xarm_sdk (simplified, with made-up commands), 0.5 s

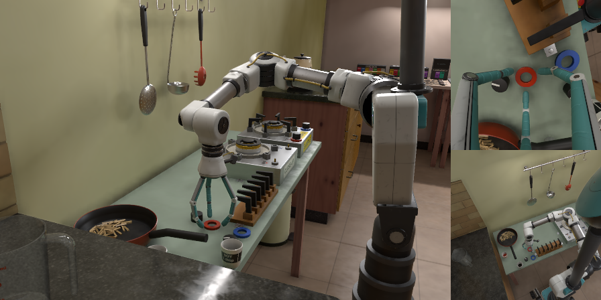R 494 45 800, 0 0 -100, -50 87 0, 59, tips 0 -36 200, 31 18 200, -32 18 199. Camera 142 1017 1357, 29 -90 -31, -95 -31 1
arm.set_servo_cartesian([493.6, 44.5, 800.1, -179.9, 0.1, -150.2])
arm.set_gripper_position(287)
arm.move_thumb(0.0, -35.7, 199.5)
arm.move_index(30.6, 17.7, 199.9)
arm.move_middle(-31.8, 18.4, 199.3)

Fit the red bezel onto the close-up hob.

arm.set_servo_cartesian([493.8, 44.9, 790.3, -180.0, 0.1, -149.7])
arm.set_gripper_position(289)
arm.move_thumb(0.0, -35.4, 199.5)
arm.move_index(31.0, 17.8, 199.4)
arm.move_middle(-31.0, 17.5, 199.5)
